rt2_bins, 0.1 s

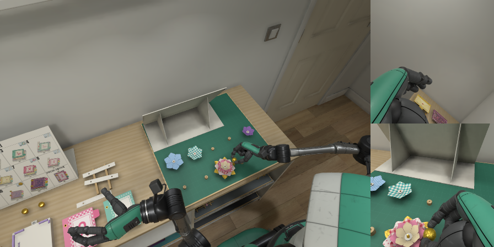R 467 -35 918, 4 59 -81, 100 -3 3, 8, tips 15 31 124, 15 63 125, 7 45 65, -10 42 58, -21 41 52. L 383 527 1248, 73 67 -14, 65 -74 -16, 96, tips 15 12 123, 21 -106 124, 4 -106 125, -13 -107 122, -28 -104 102. Base. Camera 140 351 1829, 54 -23 -81, -42 -91 -2

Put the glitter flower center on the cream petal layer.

0 128 135 127 128 128 128 255 128 128 128 128 128 128 128 128 128 128 128 128 128 128 128 128 128 128 128 128 128 0 128 128 128 128 128 128 128 128 128 128 128 128 128 128 128 128 128 128
